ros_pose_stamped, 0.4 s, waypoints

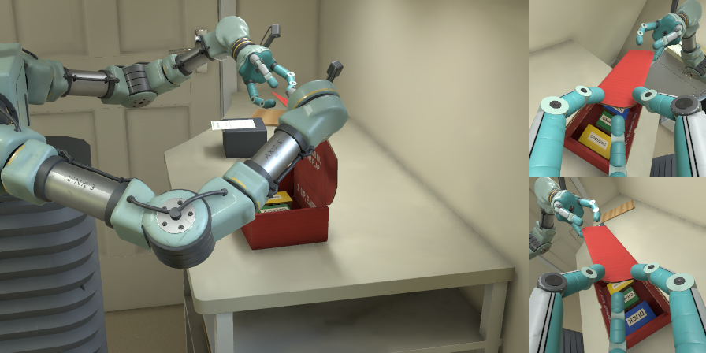R 617 -113 255, 22 91 -35, 46 -41 -78, 36, tips 0 -26 147, 22 13 147, -23 13 146. L 617 105 254, 22 -91 -35, -46 -41 78, 38, tips 0 28 147, 23 -14 147, -22 -13 147. Base. Camera 233 -1327 641, 22 90 -37, 97 -24 0
right_pose: {position: {x: 0.6170, y: -0.1132, z: 0.2547}, orientation: {x: -0.809, y: -0.141, z: -0.227, w: 0.523}}
right_gripper: {position: 0.0358}
right_thumb: {thumb_x: 0.0000, thumb_y: -0.0255, thumb_z: 0.1469}
right_index: {index_x: 0.0225, index_y: 0.0132, index_z: 0.1469}
right_middle: {middle_x: -0.0225, middle_y: 0.0131, middle_z: 0.1465}
left_pose: {position: {x: 0.6173, y: 0.1049, z: 0.2537}, orientation: {x: 0.810, y: -0.138, z: 0.227, w: 0.523}}
left_gripper: {position: 0.0378}
left_thumb: {thumb_x: 0.0000, thumb_y: 0.0282, thumb_z: 0.1470}
left_index: {index_x: 0.0229, index_y: -0.0136, index_z: 0.1468}
left_middle: {middle_x: -0.0224, middle_y: -0.0129, middle_z: 0.1466}
base: {forward: 0.0000, left: 0.0000, turn_left: 0.000}

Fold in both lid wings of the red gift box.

right_pose: {position: {x: 0.6299, y: -0.1559, z: 0.2657}, orientation: {x: -0.875, y: 0.004, z: -0.100, w: 0.473}}
right_gripper: {position: 0.0351}
right_thumb: {thumb_x: 0.0000, thumb_y: -0.0257, thumb_z: 0.1465}
right_index: {index_x: 0.0222, index_y: 0.0132, index_z: 0.1470}
right_middle: {middle_x: -0.0216, middle_y: 0.0131, middle_z: 0.1465}
left_pose: {position: {x: 0.6305, y: 0.1479, z: 0.2645}, orientation: {x: 0.875, y: 0.004, z: 0.098, w: 0.475}}
left_gripper: {position: 0.0352}
left_thumb: {thumb_x: 0.0000, thumb_y: 0.0258, thumb_z: 0.1471}
left_index: {index_x: 0.0225, index_y: -0.0135, index_z: 0.1467}
left_middle: {middle_x: -0.0229, middle_y: -0.0135, middle_z: 0.1465}
base: {forward: -0.0002, left: 0.0000, turn_left: 0.000}
